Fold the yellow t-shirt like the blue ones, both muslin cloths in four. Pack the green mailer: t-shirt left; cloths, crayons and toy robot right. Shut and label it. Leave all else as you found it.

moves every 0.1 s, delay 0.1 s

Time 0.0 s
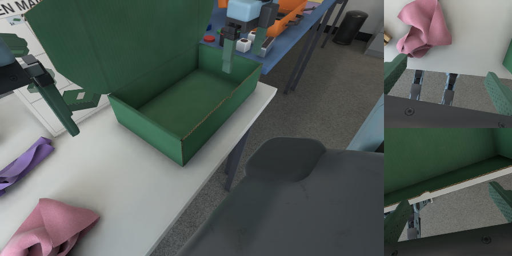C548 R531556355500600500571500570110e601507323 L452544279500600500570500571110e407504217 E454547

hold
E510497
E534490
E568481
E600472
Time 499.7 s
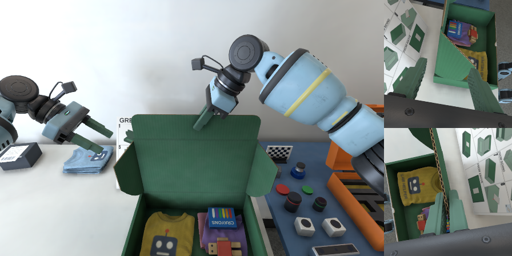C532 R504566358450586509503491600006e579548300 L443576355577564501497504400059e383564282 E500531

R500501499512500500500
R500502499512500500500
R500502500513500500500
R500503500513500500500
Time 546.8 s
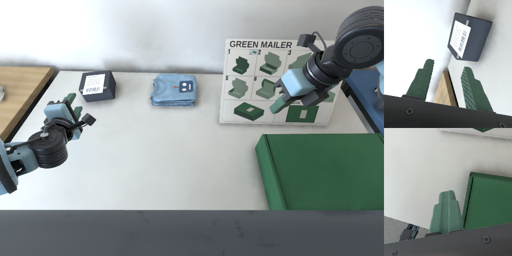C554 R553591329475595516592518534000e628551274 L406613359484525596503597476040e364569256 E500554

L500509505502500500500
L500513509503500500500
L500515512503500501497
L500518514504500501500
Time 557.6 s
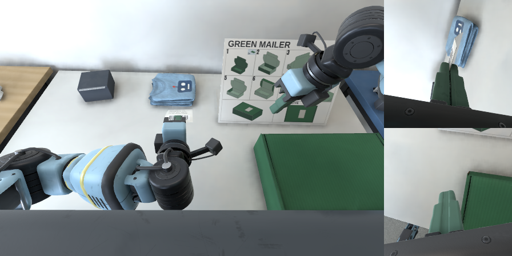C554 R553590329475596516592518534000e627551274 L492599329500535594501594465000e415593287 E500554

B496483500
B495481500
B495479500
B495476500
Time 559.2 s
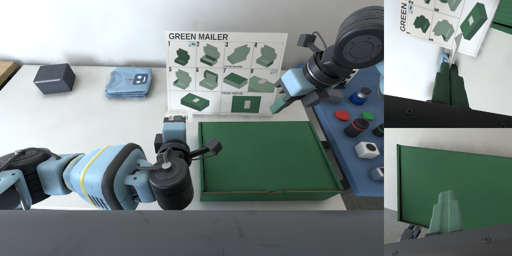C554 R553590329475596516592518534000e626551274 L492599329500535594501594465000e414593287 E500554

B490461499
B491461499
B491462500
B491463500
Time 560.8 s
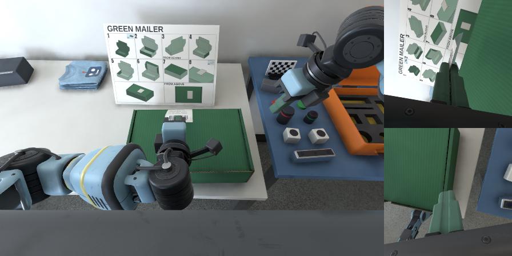C554 R553590329475595516592518534000e628551274 L492599329499535594501594465000e416593287 E500554

B498490500
B498493500
B499496500
hold
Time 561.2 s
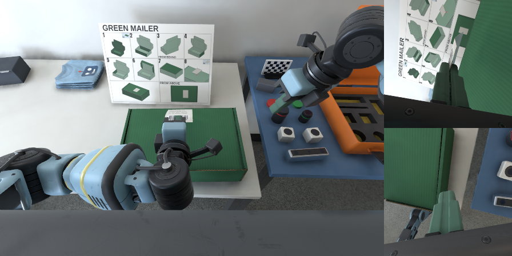C554 R553591329475595516592518534000e627551274 L492599329499535594501594465000e415593287 E500554

hold
R497501501500498499500 L500502500
R495501502500496499500 L500504499
R494501503500494499500 L501505499
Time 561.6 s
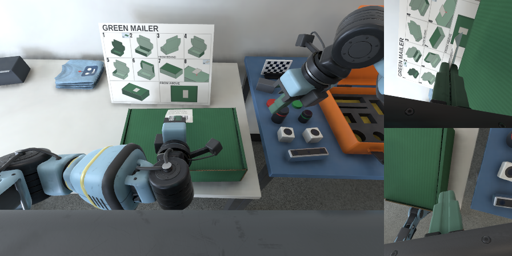C554 R552591329476596516592517536000e627551274 L492600329500535594501594465000e416593287 E500554

R492502504500492498500 L501506499
R489503505500490497500 L501508499
R487503505500490497500 L501509499
R486503505501489497500 L501508499499500500500
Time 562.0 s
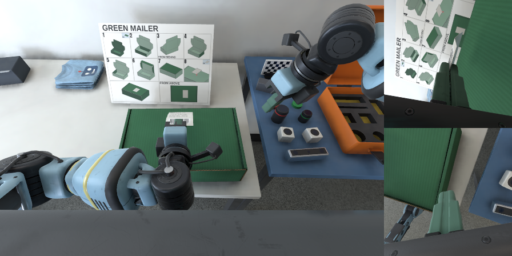C554 R548592331477596513587515547000e624552278 L492603329499535594501594465000e416594286 E500554

R486503506501488497500 L501507498
R486504505500488497500 L501507499
R486504505500489497500 L501508499
R485504505500489497500 L500507499
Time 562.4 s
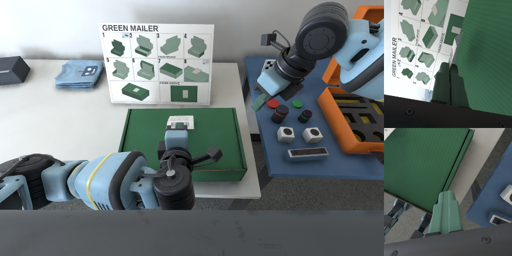C554 R541593333480598509577510563000e616553286 L493607328499535594501594465000e416596284 E500554

R484504505501489497500 L500506499
R484505505501488497500 L500506499499500501500
R484505505500488497500 L500505499
R483505505500489497500 L500504500
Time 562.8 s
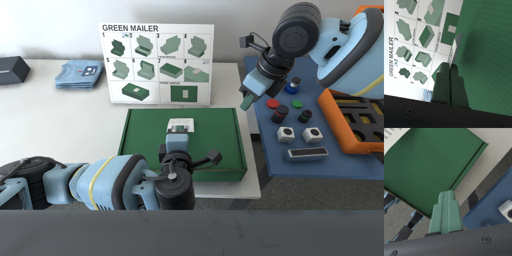C554 R535595335482598506566507575000e610553290 L493609328499536593500593464000e416596284 E500554

R482505505501489497500 L500504500
R482505505501489497500 L500504500
R482505505500488497500e480496511 L500504500
R482505505500488497500 L500504500
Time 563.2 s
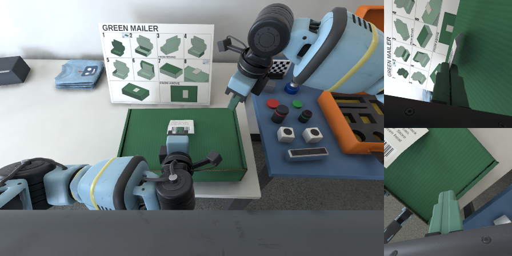C554 R527597338486599504553504585000e602553295 L493611328499536593500593464000e416597283 E500554

R481505505500489497500 L500503500
R481507504500489497500 L500503500
R481507504501489497500 L500504499
R480507503501489497500 L500504499
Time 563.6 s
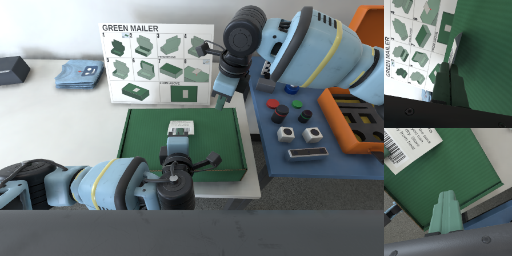C554 R518600340491600501535502594000e590553300 L493612328499536593500593464000e416598282 E500554

R480507503501489497500 L500504499
R479508503500490497500 L500505498
R479509503500490498500 L500506497
R479510502501490498500 L500506497
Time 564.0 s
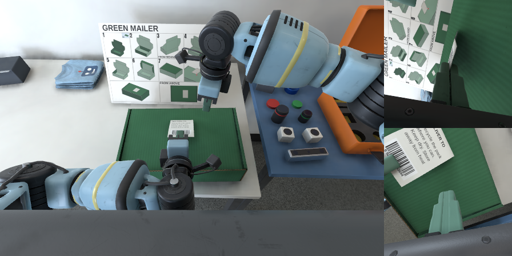C554 R509604341495600500520501598000e579553303 L493615327499536593500593464000e416599281 E500554

R479511502501490498500 L500506496e499500500
R480512502500491498500 L500506496
R481512501500492498500 L500506497
R483514500501494498500 L500507498
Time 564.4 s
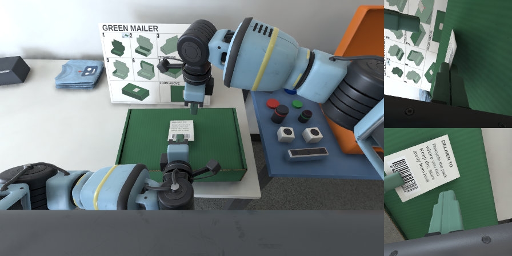C554 R501608342498600500508501600000e572554304 L493617325499536593500593464000e416599281 E500554

R484515500501496499500 L500508498
R487515501500497499500 L500508498
R490513501500497499500 L500506499
R492511500 L500505499
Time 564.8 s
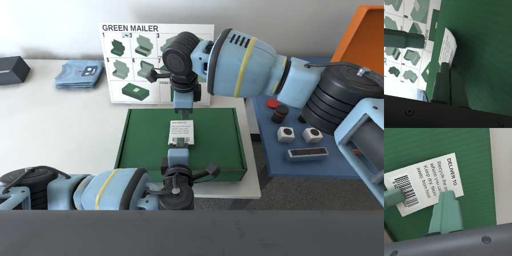C554 R495615342500600500501500600000e563557304 L493620325499536593500593464000e416600280 E500554

R494509500500498500500 L500504499
hold
R499501500
hold
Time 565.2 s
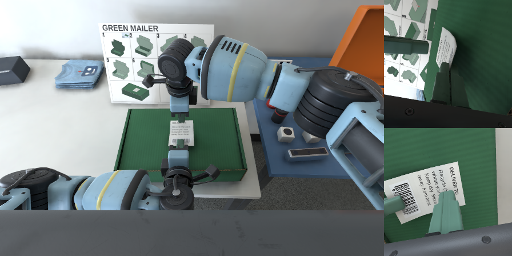C554 R492618342500600500499500600000e560559304 L493621324499536593500593464000e416601279 E500554

hold
R500502500
R501505501e500498500
R501508501
R500508501
R500510500 L500501500
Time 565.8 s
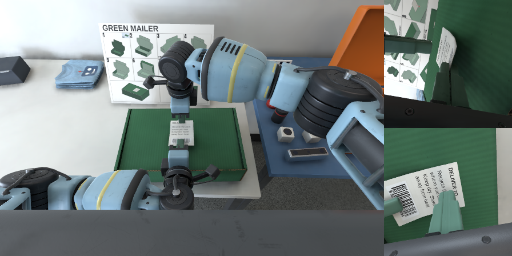C554 R493620342500600500499500600000e560559304 L493622324499536593500593464000e416601279 E500554

R500509500501501500500
R500508500
R500506500
hold
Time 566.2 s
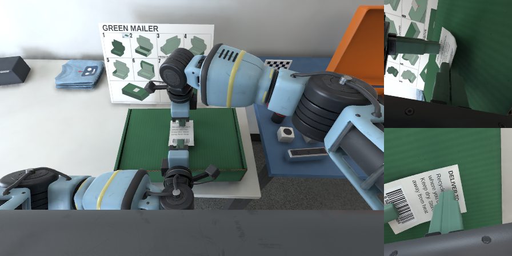C554 R493624342500600501500499600000e560561304 L493622324499536593500593464000e416601279 E500554

hold
hold
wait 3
R500499500
hold
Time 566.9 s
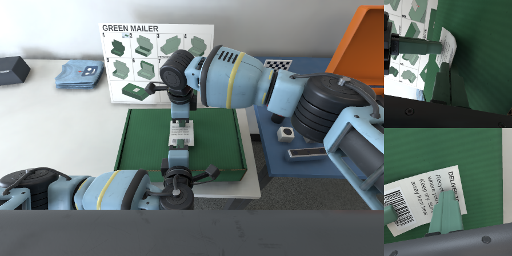C554 R493624342500600501500499600000e560561304 L493622324499536593500593464000e416601279 E500554

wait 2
R501501500
R500502500
R500503500
R500503500
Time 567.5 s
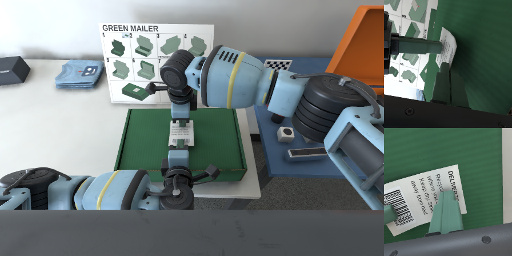C554 R493625342500600501500499600000e559562303 L493622324499536593500593464000e416601279 E500554

R500504500
R500504500
hold
hold
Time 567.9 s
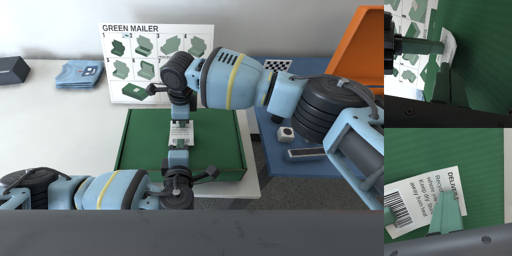C554 R493625343500600501500499600000e559562303 L493622325499536593500593464000e416601280 E500554

R500504500
hold
R500503500
hold
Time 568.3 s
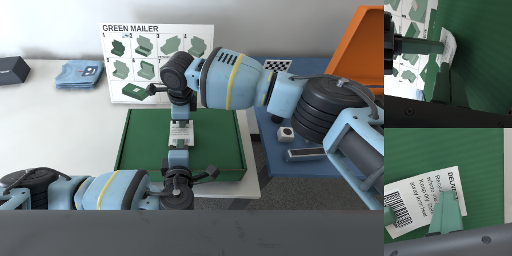C554 R493625343500600501500499600000e559562304 L493622325499536593500593464000e416601280 E500554

hold
L500500500500500500512
hold
hold
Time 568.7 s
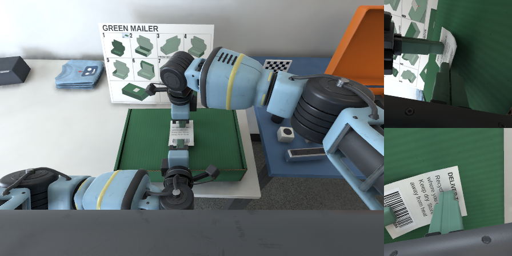C554 R493625343500600501500499600000e559562303 L493622325499536593500593464001e416601279 E500554

hold
hold
hold
L500499499
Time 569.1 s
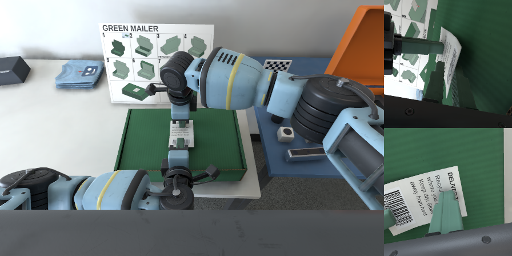C554 R493625343500600501500499600000e559562304 L493622324499536593500593464012e416601279 E500554

L500498496
L500497493
L500496492500500500503
L501496491
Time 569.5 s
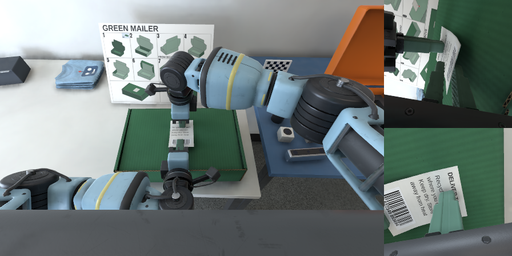C554 R493625343500600501500499600000e559562303 L493620322499536593500593464015e416601279 E500554

L501496490
L500496490
L500496491
L500497493
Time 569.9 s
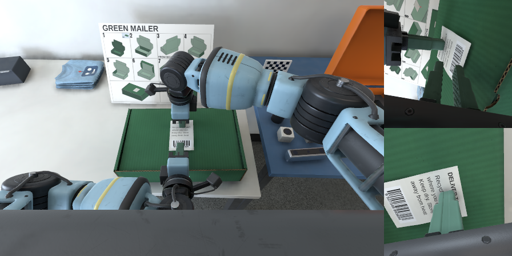C554 R493625343500600501500499600000e559562303 L493619318499536593500593464015e416602278 E500554

L500498495
hold
hold
hold
R500501500 L495495501499500500504
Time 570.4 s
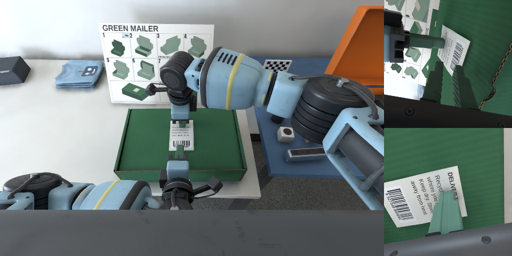C554 R493625343500600501500499600000e559562303 L493618316499536593500593464015e417603278 E500554

R500498500 L489491502497500500510e489492505
R500495499499499500500 L483488504496501500500
R500494498 L480486505495501500519
R500495495 L474485505494501500500
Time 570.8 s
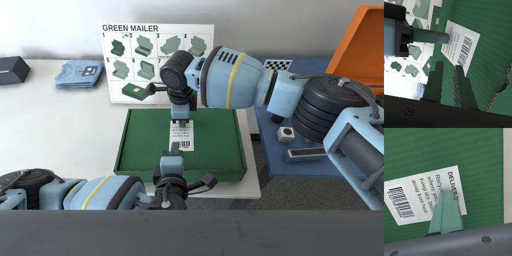C554 R493624342500600500499500600000e559561303 L489615317500539592500592461015e412600279 E500554

R500497492 L469485506494500500518
R500498490 L466486507493500500500
R500499488 L465487508493501500508
R501500490 L464489508493501500500e460474492
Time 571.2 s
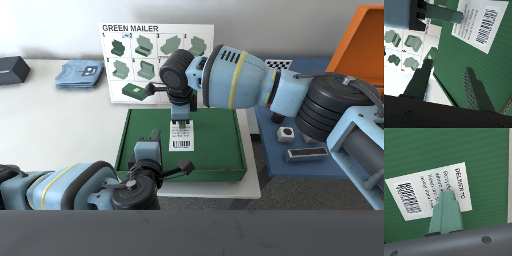C554 R493623339500600500499500600000e561561304 L476608319500548588500588452044e399593278 E500554

R501501492 L463490508494501500506
R500501495 L463491509495500500500
R500500496 L464491509495500500507
R500500496 L464492509496500500500
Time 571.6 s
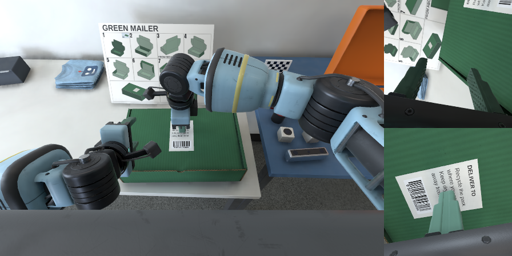C554 R493623336500600500499500600000e563562303 L458603324501557582499582443064e378579271 E500554

R500501497 L464492509496500500506
R500501497 L463492509496500500500
R500501497 L463493510496500500506
R500502497 L463494510495500500500
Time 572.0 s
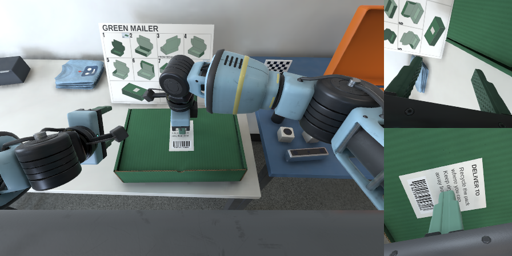C554 R493623334500600500499500600000e564562303 L442600328502562579499579438077e366567260 E500554

R500502498 L463494510495500500506
R500502499 L463494510496500500500
R500503499 L464496510496500500504
R500503499 L467497509497500500500
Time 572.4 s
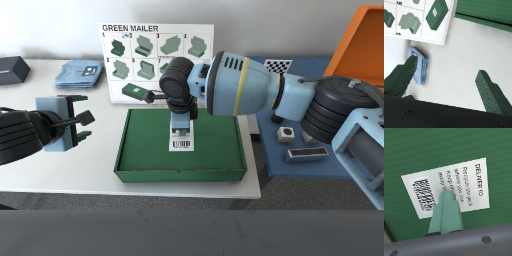C554 R493624333500600500499500600000e564563303 L426597333502567574499574433087e358557250 E500554

R500502499 L472497508497500500503
R500502499 L478498506
L484500505498500500500
R500501500 L491501503
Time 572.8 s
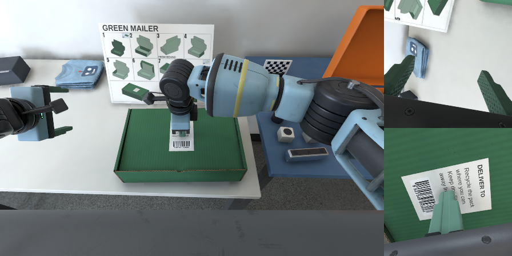C554 R493624333500600500499500600000e564563303 L415596336502570572499572430090e356553245 E500554

hold
hold
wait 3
L501500499
hold
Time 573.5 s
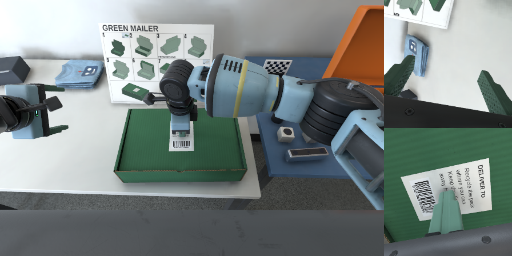C554 R493625333500600500499500600000e564563303 L413596336502570571499571430090e356552244 E500554

hold
hold
R500501500
R500503500
R500504500
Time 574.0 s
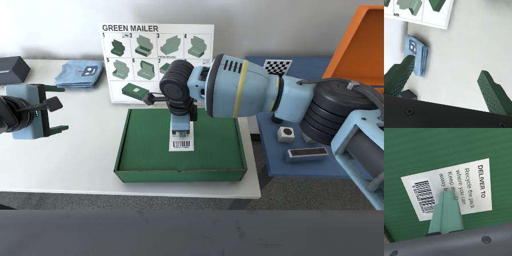C554 R493625333500600500499500600000e564563303 L413596336502570571499571430090e356552244 E500554

R500504500
R500504500
L500501501
L500501501
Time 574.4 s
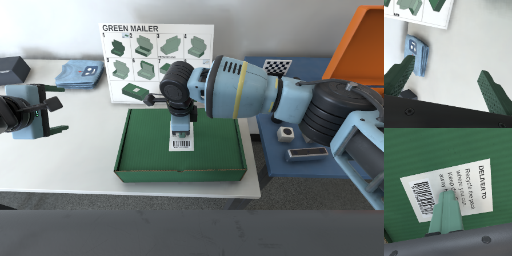C554 R493626333500600500499500600000e564564303 L413596336502570571499571430090e356552244 E500554

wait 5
R500500499
R500497498
R500494495499500501500
R500494492
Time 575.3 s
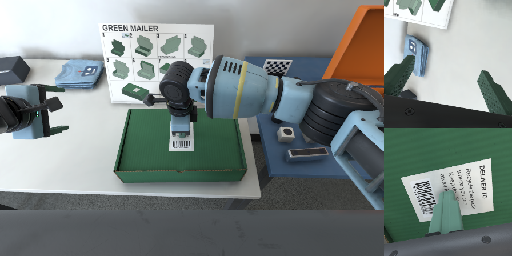C554 R493625332500600500499500600000e564563303 L413597336502571571499571429090e356552244 E500554

R500496487
R500499484
R500501485
R501502487
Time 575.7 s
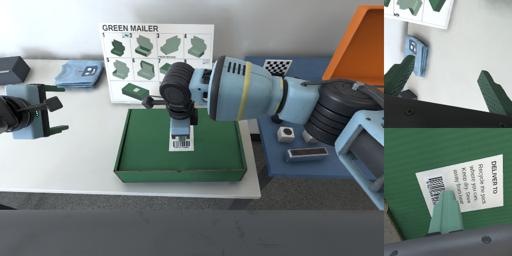C554 R493623328499600500499500600000e567564303 L413596336502570571499571430090e356552244 E500554

R501504491
R500506494
hold
hold
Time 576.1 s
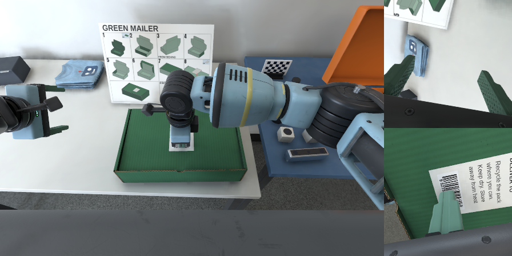C554 R493625323500600500499500600000e568565302 L413596336502570571499571430090e356552244 E500554

hold
R500501500
R500503500
R500504500
R500504500
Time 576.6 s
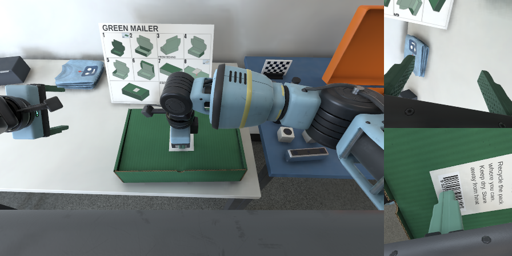C554 R493626323500600500499500600000e568565302 L413596336502570571499571430090e356552244 E500554

R500504500
hold
hold
hold
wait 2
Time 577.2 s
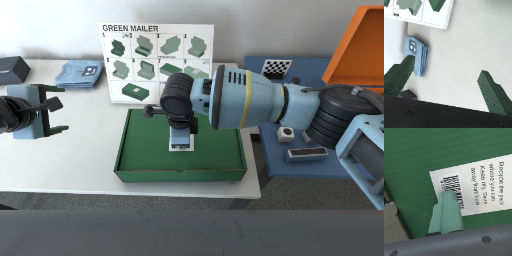C554 R493626323500600500499500600000e568566302 L413597336502570571499571430090e356552244 E500554

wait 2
R501497500500500500510
R501489500500500500516
R503481501
R506476501500501501512
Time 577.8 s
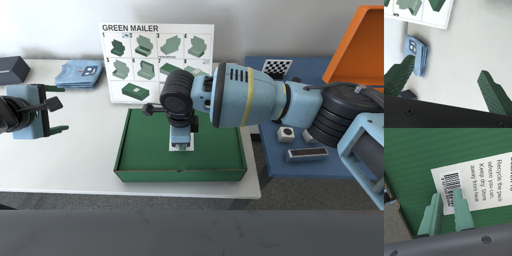C554 R494622323500600500499500600016e569564303 L413596336502570571499571430090e356552244 E500554

R511474502501502502500
R517474501501502504513
R524474502501503504500
R530475503501503504512
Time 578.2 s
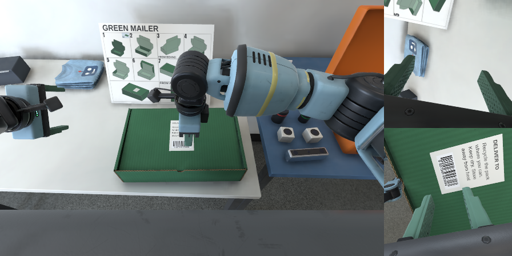C554 R501610324495600502503498600041e578559302 L413596336502570571499571430090e356552244 E500554

R534478502501503505500
R536480502501503505509
R535481502501503504500e539490488
R534482502501502504507
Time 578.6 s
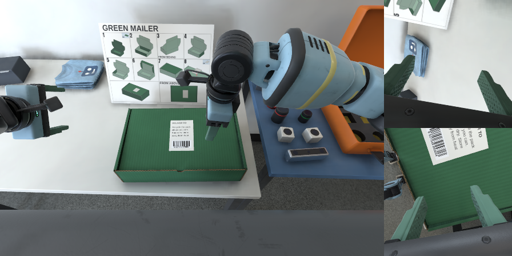C554 R516601325488599504507496600062e596556298 L413596336502570571499571430090e356552244 E500554

R533484502501502504500
R534485502501502504507
R534486502501502504500
R535487502501503503506
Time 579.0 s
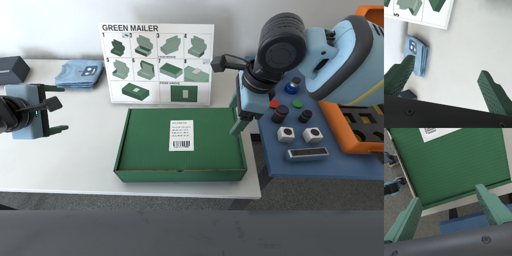C554 R529594325482598507510495599076e607554292 L413596336502570571499571430090e356552244 E500554

R535488502501503503500
R534489502501502503505
R531491501501502503500
R527493501501502503500
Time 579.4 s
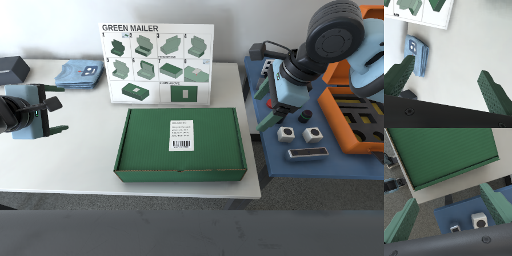C554 R544589326478597509514494599087e620552282 L413596336502570571499571430090e356552244 E500554

R522495501500501502500
R516497501500501501500e511495488
R509499501
R503500501500500500503
